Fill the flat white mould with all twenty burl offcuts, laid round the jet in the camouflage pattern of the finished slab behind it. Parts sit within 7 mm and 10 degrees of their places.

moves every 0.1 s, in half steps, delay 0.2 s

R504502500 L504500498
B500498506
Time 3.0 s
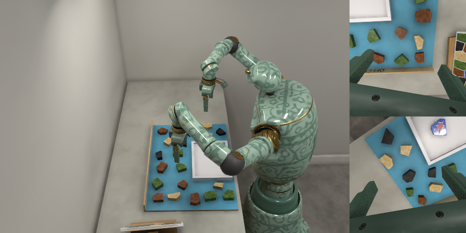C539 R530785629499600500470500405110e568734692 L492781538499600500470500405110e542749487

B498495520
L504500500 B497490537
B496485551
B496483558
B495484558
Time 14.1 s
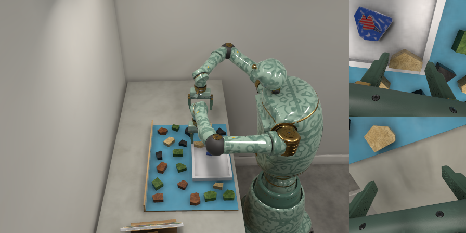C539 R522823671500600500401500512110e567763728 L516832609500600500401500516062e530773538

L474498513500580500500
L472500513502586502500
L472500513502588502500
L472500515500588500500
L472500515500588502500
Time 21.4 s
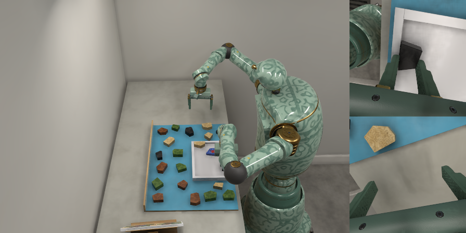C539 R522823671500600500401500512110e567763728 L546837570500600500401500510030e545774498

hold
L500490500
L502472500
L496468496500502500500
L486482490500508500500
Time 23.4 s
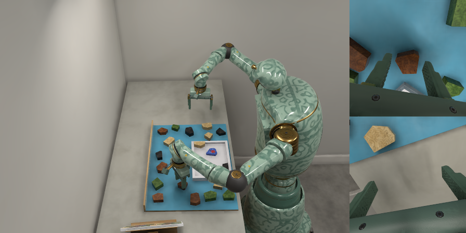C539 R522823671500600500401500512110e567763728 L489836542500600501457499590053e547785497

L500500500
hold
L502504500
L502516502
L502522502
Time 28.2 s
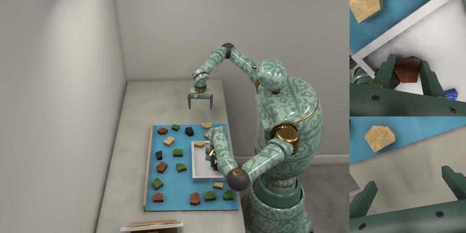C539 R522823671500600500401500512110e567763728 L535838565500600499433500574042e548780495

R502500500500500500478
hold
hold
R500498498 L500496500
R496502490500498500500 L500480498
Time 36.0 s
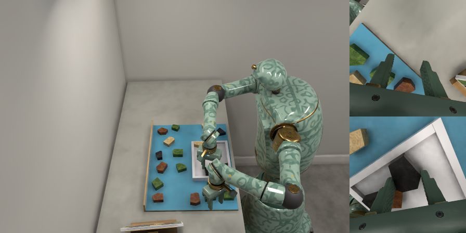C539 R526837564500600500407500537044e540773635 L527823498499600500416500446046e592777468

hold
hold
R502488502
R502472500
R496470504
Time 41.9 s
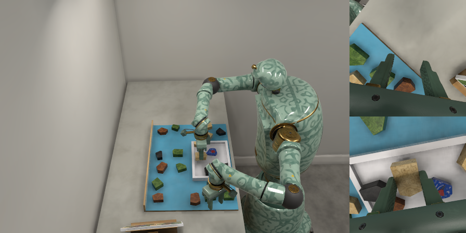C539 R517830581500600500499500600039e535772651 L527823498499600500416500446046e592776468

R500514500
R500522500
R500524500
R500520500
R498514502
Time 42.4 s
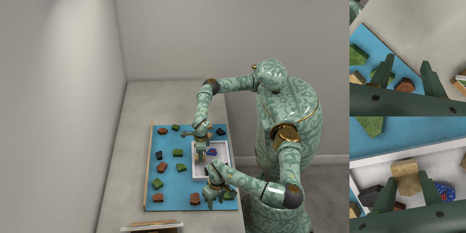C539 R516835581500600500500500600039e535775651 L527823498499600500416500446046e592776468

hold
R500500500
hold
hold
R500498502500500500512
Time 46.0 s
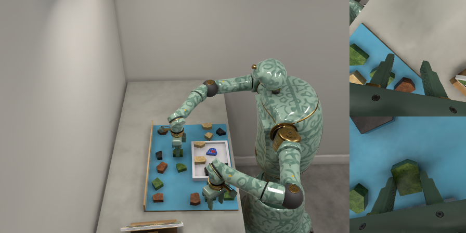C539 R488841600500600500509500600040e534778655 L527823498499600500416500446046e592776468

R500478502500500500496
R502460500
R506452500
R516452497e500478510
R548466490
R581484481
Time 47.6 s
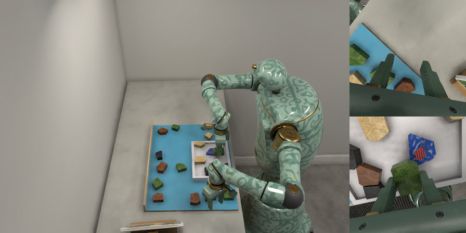C539 R543830587499600500506500600040e534774659 L527823498499600500416500446046e592777468

hold
hold
R500502502
R500504502
R502510502
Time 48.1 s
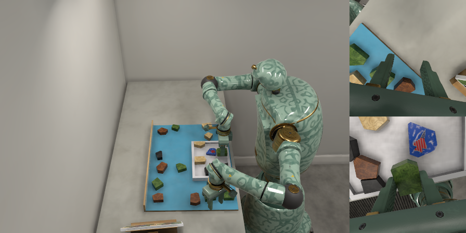C539 R544831587499600500506500600040e534774659 L527823498499600500416500446046e592777468

R502516502
R500520502
R500524502
R502520502
R502514504
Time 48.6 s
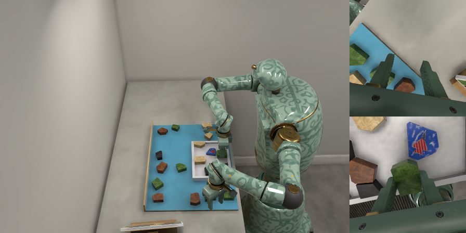C539 R544836588499600500506500600040e534778659 L527823498499600500416500446046e592777468

hold
hold
hold
R500500500500500500510
R500500500500500500506
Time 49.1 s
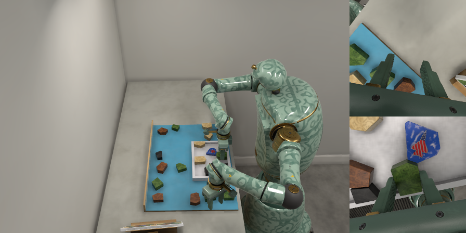C539 R544838588499600500506500600040e534779659 L527823498499600500416500446046e592777468

hold
R502498500
R502488500
R502472500
R500468506500502500500
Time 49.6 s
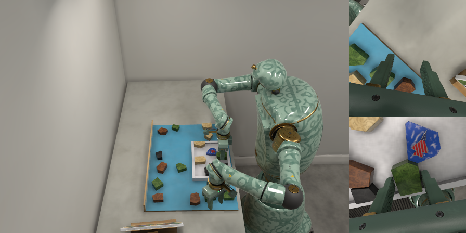C539 R544837588499600500506500600046e534778659 L527823498499600500416500446046e592777468

R503480518500508500500
R505490544500522500500
R507494578500540500500
R507496604500552498500
R510498616500558498500
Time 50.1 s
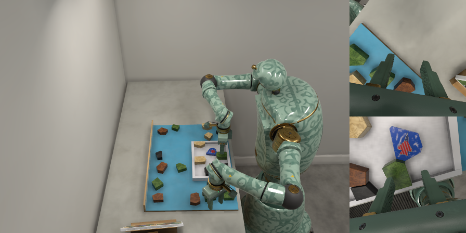C539 R545832598499600500523501597046e534776669 L527823498499600500416500446046e592777468

R512500620502560498500
R512500620502562500500
R512508610502558500500
R509520594502548498500
R506524566502532498500
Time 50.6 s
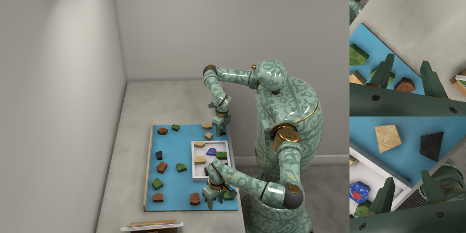C539 R547832629499600499572501570046e542781702 L527823498499600500416500446046e592777468

R503520532502516500500
R502512510502506500500
R502504502
hold
hold
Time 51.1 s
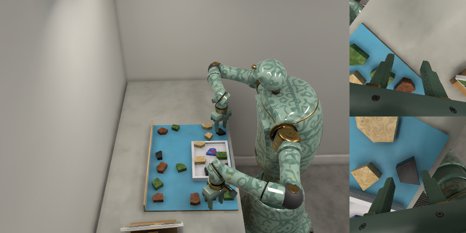C539 R548837639500600500582500557046e548784711 L527823498499600500416500446046e592777468

hold
R500512500
R500522502
R500524502
R500518500
R500510500
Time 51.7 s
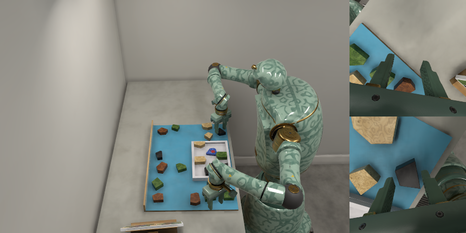C539 R548841639500600500582500557046e548786711 L527823498499600500416500446046e592777468

hold
hold
hold
R502498500500500500485
hold
hold
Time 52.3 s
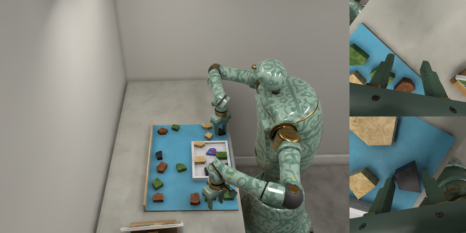C539 R548842639500600500582500557041e548787711 L527823498499600500416500446046e592777468

hold
R500488500
R500470500
R500456498500498500500
R500450498500494500500
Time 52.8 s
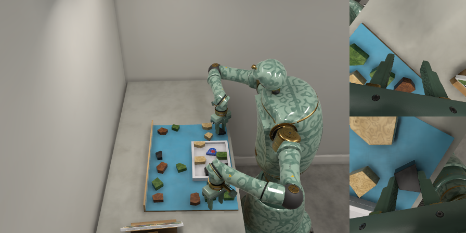C539 R548839639500600500582500557035e548785711 L527823498499600500416500446046e592777468

R492460490500478500500
R479478477500454500500
R467490465500432500500
R461496457498418500500
R456498453498410500500
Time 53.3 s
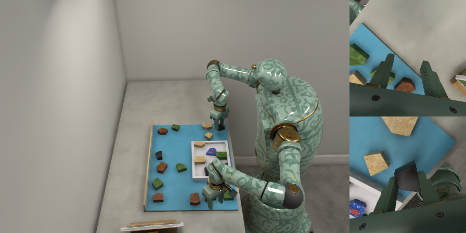C539 R544830634500600500558499581035e545778706 L527823498499600500416499446046e592777468

R456500453498406502500
R456500451498406502500
R456498451498406502500
R458498453498406502500
R458498453498406502500
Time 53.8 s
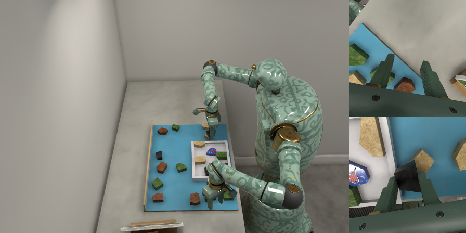C539 R531830620500600500473500596035e538771692 L527823498499600500416499446046e592777468

R456498453500406500500
R456498453500406500500
R458500453498408502500
R461500457498414502500
R469502467498432500500
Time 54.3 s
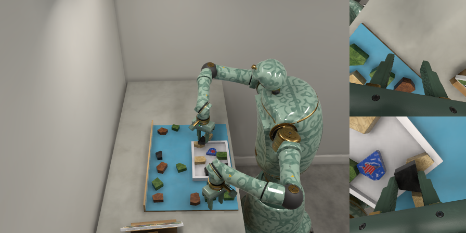C539 R519830607500600500408500539035e535765677 L527823498499600500416499446046e592777468

R481500479498456500500
R494500490500478502500
hold
R500498500
R500498500
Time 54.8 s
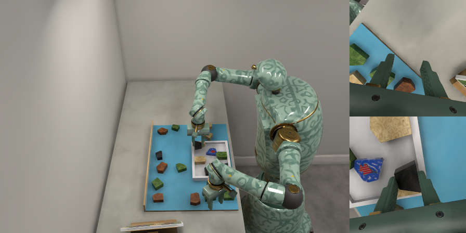C539 R515831602499600500400499503035e535765671 L527823498499600500416499446046e592777468

hold
R502500500
R500502500
R498508500
R498514500
R500518502
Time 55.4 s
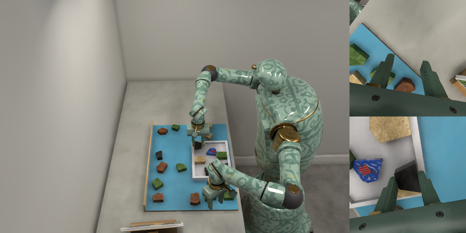C539 R514832602499600500400499503035e535765670 L527823498499600500416500446046e592777468

R502524502
R500524502
R498518502
R500510504
hold
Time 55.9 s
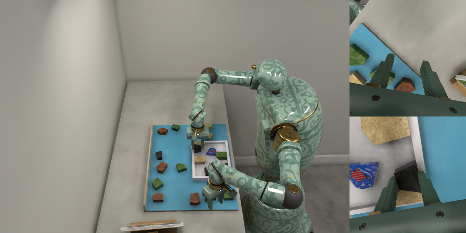C539 R514838602500600500400500503035e534769670 L527823498499600500416500446046e592777468

hold
hold
R500498500500498500522
hold
hold
R502500500
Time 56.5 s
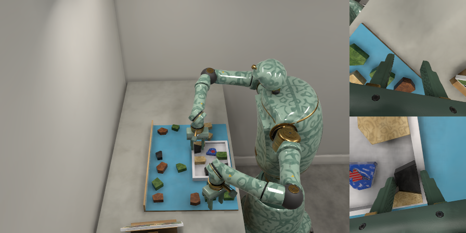C539 R514838603499600500400499502056e534769671 L527823498499600500416500446046e592777468

R502490500
R502472500
R496466504500502500500
R488476512500506500500
R471486531500512500500
R446494556500522500500
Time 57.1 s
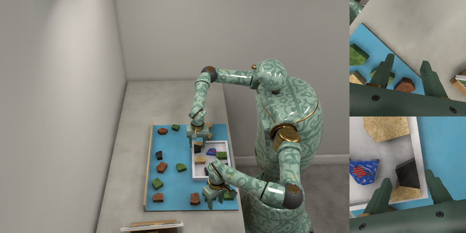C539 R513833603499600500400499503057e535766672 L527823498499600500416500446046e592777468

R428498572500530500500
R421498581500532500500
R419498583500534500500
R419500583500534500500
R417502583500534500500
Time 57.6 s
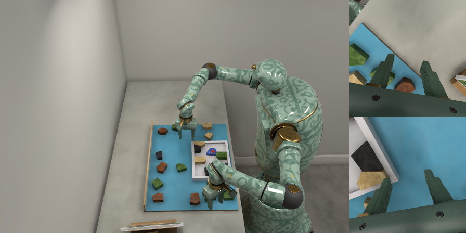C539 R495831621500600500404500528057e536766681 L527823498499600500416500446046e592777468

R417502585500534500500
R424506576500530502500
R436518564502526502500
R455522543502518502500
R479516521502510502500
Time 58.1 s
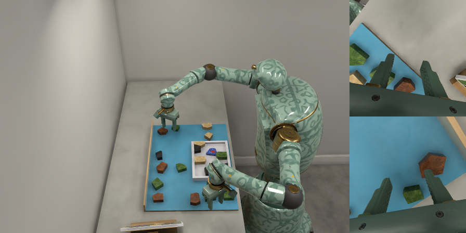C539 R473833643501600499417501556057e535771679 L527823498499600500416499446046e592777468

R494510506
hold
hold
hold
hold
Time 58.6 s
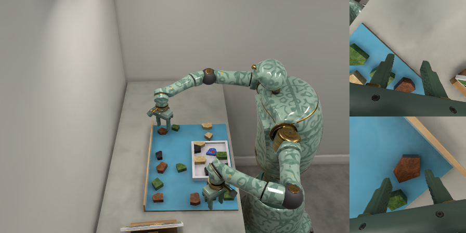C539 R469837647500600500421500561057e534773677 L527823498499600500416500446046e592777468

R500508500
R500518500
R500520500
R500514500498502500500
hold
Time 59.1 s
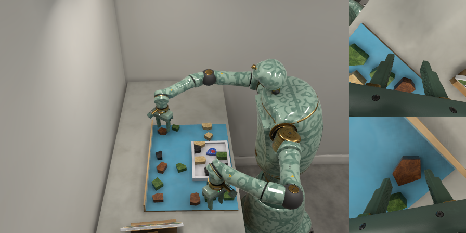C539 R469840647500600500421500561057e534775677 L527823498499600500416500446046e592777468

R502500500500500500500
hold
hold
R500500500500500500486
hold
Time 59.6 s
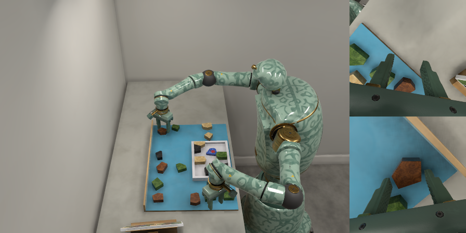C539 R469841647500600499421501562057e534776677 L527823498499600500416500446046e592777468

hold
hold
R502496500
R502478500500500500496
R502460500
R504450498500502500500
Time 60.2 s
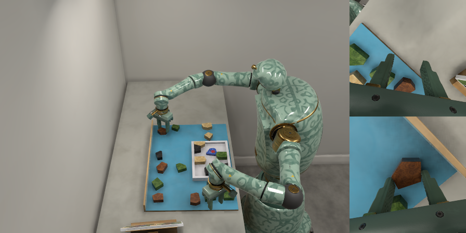C539 R469839647500600499421501562046e534775677 L527823498499600500416500446046e592777468

R510452494500508500500
R531468475500526500500
R555486456500546500500
R574494440500560500500
R584496431500568500500e505500522
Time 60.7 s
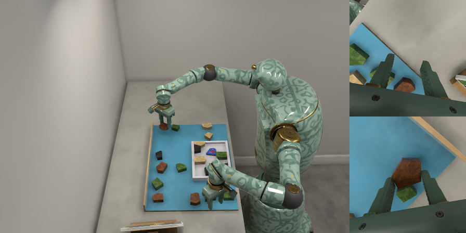C539 R475830642500600500435500576046e536768681 L527823498499600500416500446046e592777468

R588498427500572498500
R588500427500574498500
R588502427500574498500
R590500425500572500500
R590500427500572500500
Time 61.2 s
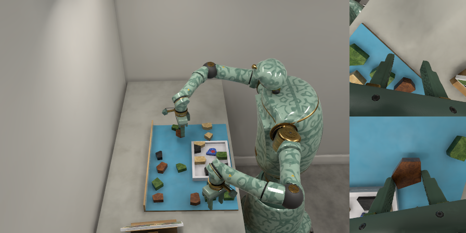C539 R499829622500600500498500600046e536768684 L527823498500600500416500446046e592776468

R588500427498572500500
R582500431498570500500
R574500438500564498500
R553502456500544498500
R529502477500524500500
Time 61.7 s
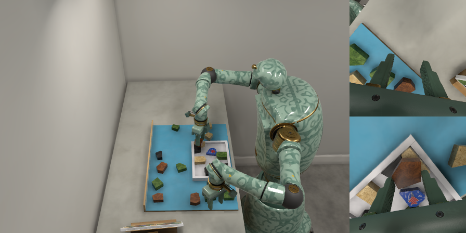C539 R521829603499600500560500580046e534773674 L527823498499600500416500446046e592776468

R512500492
hold
hold
R498502502500502500500
R498506504
R498510504
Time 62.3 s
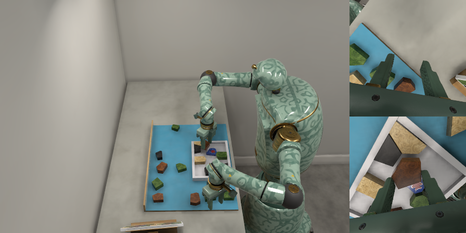C539 R525830600499600500569500573046e534774671 L527823498499600500416500446046e592776468

R500514502
R500520500
R502524500
R502520500
R502512502
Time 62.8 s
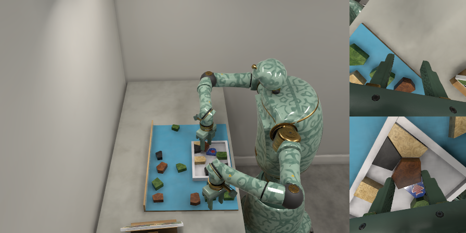C539 R525834600499600500569500573046e534777672 L527823498499600500416500446046e592776468

R502506502
hold
R500498500
hold
R500498500500500500522
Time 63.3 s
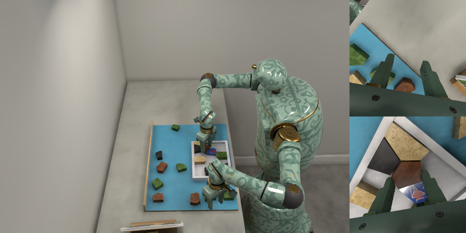C539 R525837600499600500569500572046e534778672 L527823498499600500416500446046e592776468

hold
hold
R502500500
R502496500
R502482500
